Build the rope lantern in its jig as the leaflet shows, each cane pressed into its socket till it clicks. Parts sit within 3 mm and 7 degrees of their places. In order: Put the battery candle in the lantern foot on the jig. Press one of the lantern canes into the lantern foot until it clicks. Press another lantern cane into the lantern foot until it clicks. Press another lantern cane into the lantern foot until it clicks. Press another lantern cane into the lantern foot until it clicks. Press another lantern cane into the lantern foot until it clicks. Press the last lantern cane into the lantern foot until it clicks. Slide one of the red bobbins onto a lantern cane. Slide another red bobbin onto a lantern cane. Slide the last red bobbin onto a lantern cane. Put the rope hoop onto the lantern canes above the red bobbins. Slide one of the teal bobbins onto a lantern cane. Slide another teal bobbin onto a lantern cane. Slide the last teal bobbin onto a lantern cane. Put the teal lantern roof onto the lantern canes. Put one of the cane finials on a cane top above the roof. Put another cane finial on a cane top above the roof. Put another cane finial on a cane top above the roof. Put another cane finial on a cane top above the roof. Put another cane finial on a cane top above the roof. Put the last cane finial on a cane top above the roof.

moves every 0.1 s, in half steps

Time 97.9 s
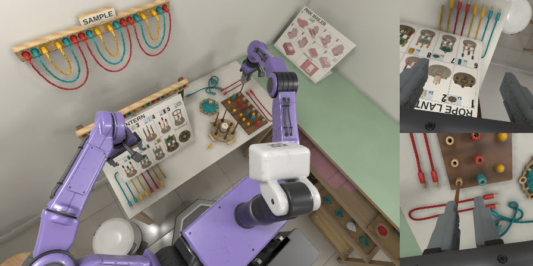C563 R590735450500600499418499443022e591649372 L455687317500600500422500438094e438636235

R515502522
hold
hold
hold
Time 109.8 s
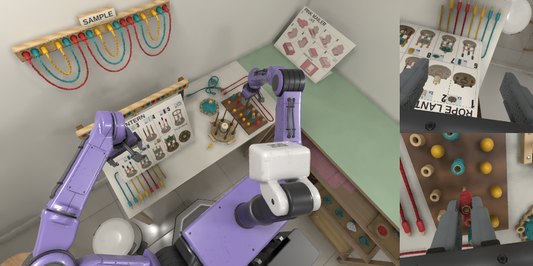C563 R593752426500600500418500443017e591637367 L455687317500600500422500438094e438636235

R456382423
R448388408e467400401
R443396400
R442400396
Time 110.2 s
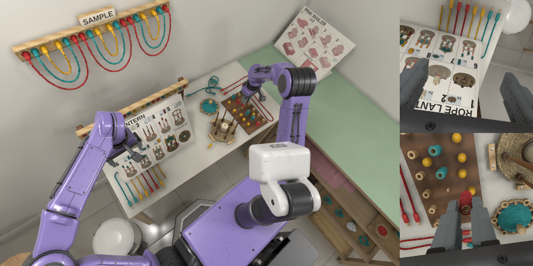C563 R586735414500600501418500443017e587622353 L454687317500600500422500438094e438636235

R440404390
R436410387
R434424382
R430442377
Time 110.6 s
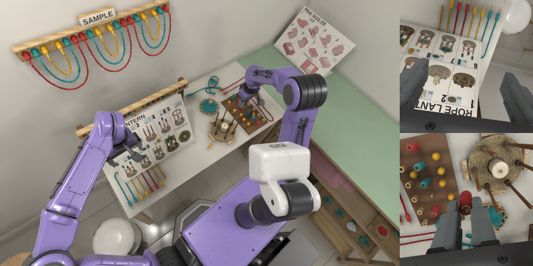C563 R576722398500600501418501443017e583611335 L454687317500600500422500438094e438636235

R429462375e470468381
R431480379e438484380
R443492400e419500394
R457500424e416512412
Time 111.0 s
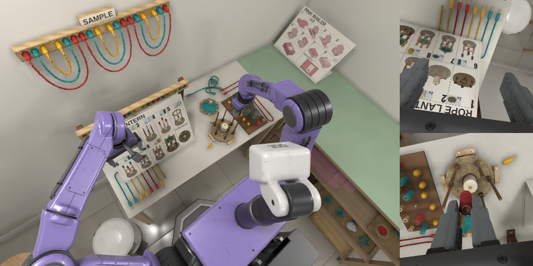C563 R566717381500600501418501443017e576608317 L455687317500600500422500438094e438636235

R474502454e438514444
hold
hold
hold
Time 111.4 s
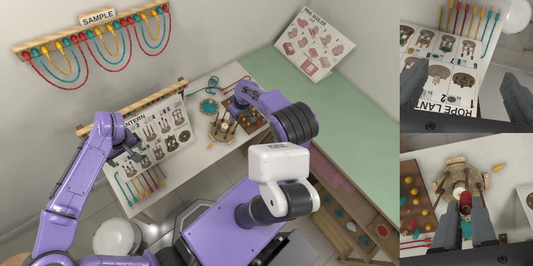C563 R563717375500600500418500443017e569609310 L454687317500600500422500438094e438636235

hold
hold
R497512499
R498528501
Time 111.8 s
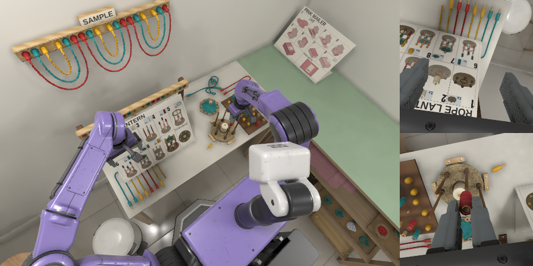C563 R563717375500600500418500443017e568609310 L454687317500600500422500438094e438636235

R498546501
R499558503
R498572501
R500584500
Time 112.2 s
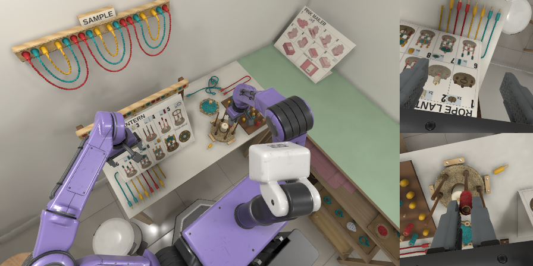C563 R563725375500600500418500443017e567610316 L454687317500600500422500438094e438636235

R500602500
R500614500
R500622500e483548607
R500622500e484554606
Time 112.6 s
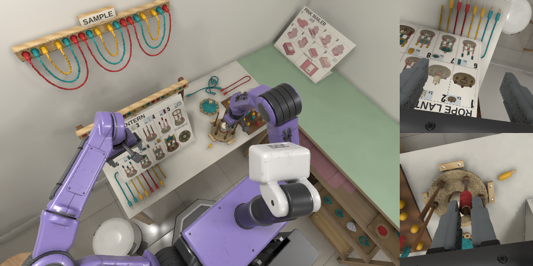C563 R563740375500600500418500443017e565615330 L454687317500600500422500438094e438636235

R500602500
R502578499
R500548500
hold
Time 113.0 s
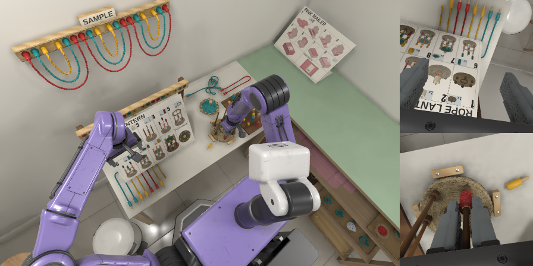C563 R563754375500600500418500443017e563622342 L454687317500600500422500438094e438636235

hold
hold
hold
hold
R502500499500500500510
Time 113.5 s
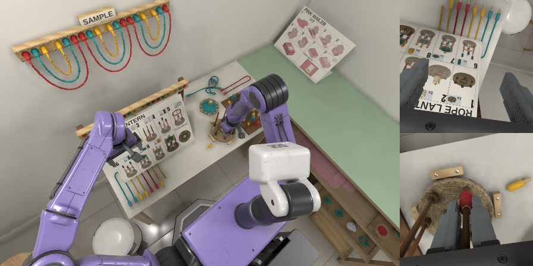C563 R563755375500600500418500443017e563623343 L454687317500600500422500438094e438636235

hold
hold
R500500500
R500494500
R500482500
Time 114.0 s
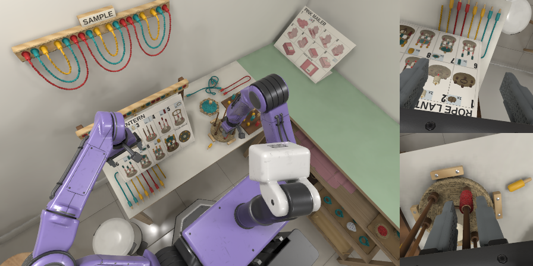C563 R563755375500600500418500443027e564623343 L454687317500600500422500438094e438636235

R500456500
R500424500
R500394500
R501370497
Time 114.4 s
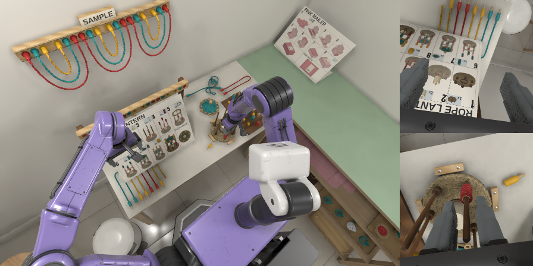C563 R563747375500600500418500443027e564618335 L454687317500600500422500438094e438636235

R521376492e519450386
R556402483
R590446483
R614494498
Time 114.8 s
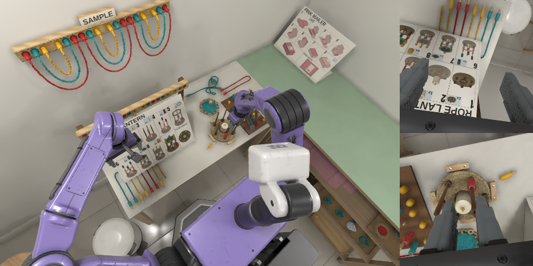C563 R568731374500600501418500443027e568611320 L454687316500600500422500438094e438636235

R619532521
R616558546
R610572565
R607578575
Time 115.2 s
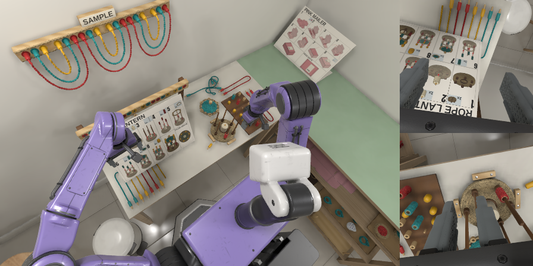C563 R585736378499600500418499443027e578611332 L455687317500600500422500438094e438636235

R607580580501500497503
R607580580
R606578578e563570605
R602574577e560572593
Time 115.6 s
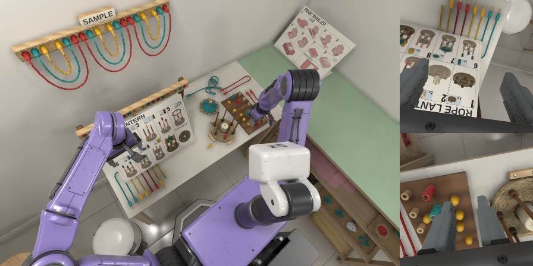C563 R600747390499600500418499443030e587620350 L454687317500600500422500438094e438636234

R589566567
R569550553
R547534534
hold
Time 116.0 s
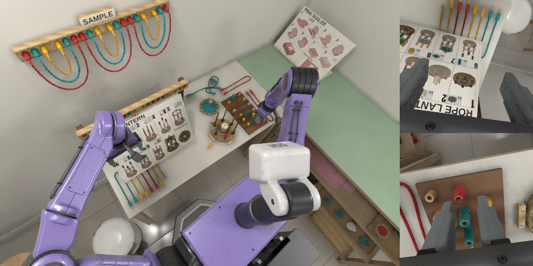C563 R611756399500600500418500443030e595628359 L455687317500600500422500438094e438637235

hold
R505504502
hold
hold
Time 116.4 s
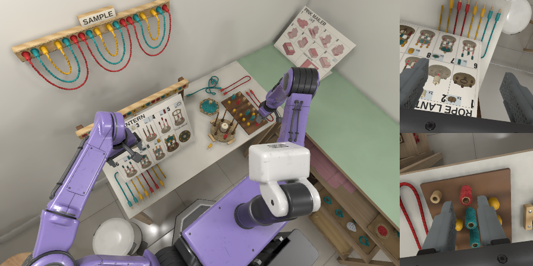C563 R613757399500600500418500443030e596629360 L454687317500600500422500438094e438636235

hold
R500512500
R500524500
R500536500
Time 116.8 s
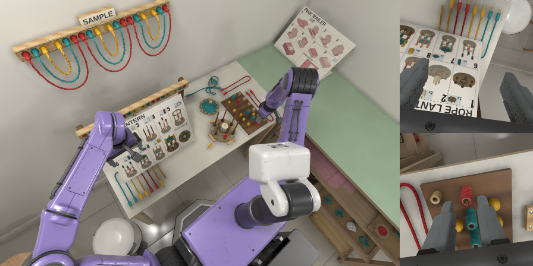C563 R613758399500600500418500443030e596630361 L454687317500600500422500438094e438636235

R501540502
R500532500
hold
hold
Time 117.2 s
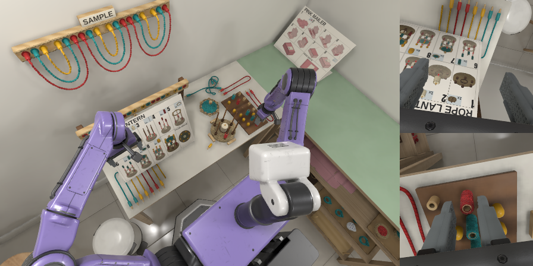C563 R613763400500600500418500443030e597634364 L455687317500600500422500438094e438636235

R500502500500500500483
hold
hold
hold
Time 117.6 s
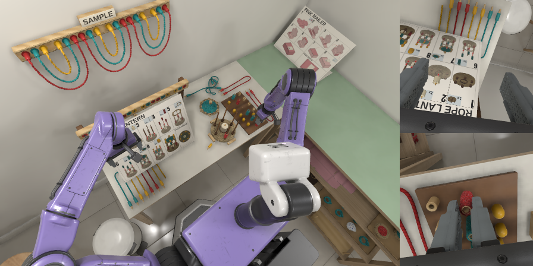C563 R613763400500600500418500443017e597634364 L454687317500600500422500438094e438636235

R500498500
R500486500
R498468501
R491434499
R480404497
